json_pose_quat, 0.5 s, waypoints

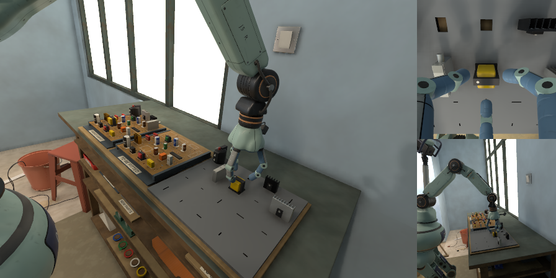R 493 -168 877, 0 0 -100, -50 -86 0, 51, tips 0 -34 147, 29 16 146, -29 17 147. Base. Camera 64 -404 1197, 69 59 -42, 68 -73 9
{"arm": {"position": [0.493, -0.168, 0.877], "rotation": [0.002, 0.966, -0.260, -0.001], "gripper": 0.051, "thumb": [0.000, -0.034, 0.147], "index": [0.029, 0.016, 0.146], "middle": [-0.029, 0.017, 0.147]}, "base": [0.000, 0.000, 0.000]}

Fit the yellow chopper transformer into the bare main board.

{"arm": {"position": [0.493, -0.167, 0.857], "gripper": 0.045, "thumb": [0.000, -0.030, 0.147], "index": [0.026, 0.015, 0.146], "middle": [-0.026, 0.015, 0.147]}}
